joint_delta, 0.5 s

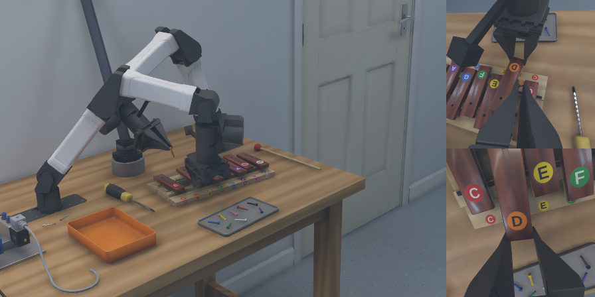R joints 42 41 65 78 83 52, 325 11 61, -12 6 -99, 19 98 3, 29. L joints 87 20 98 75 141 -94, 235 -17 148, 77 18 -61, 0 -96 -28, 7. Camera 1628 -1034 796, -70 61 -36, 67 74 -4

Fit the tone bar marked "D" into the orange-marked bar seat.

R366447522485388464490 L425494481476509452493
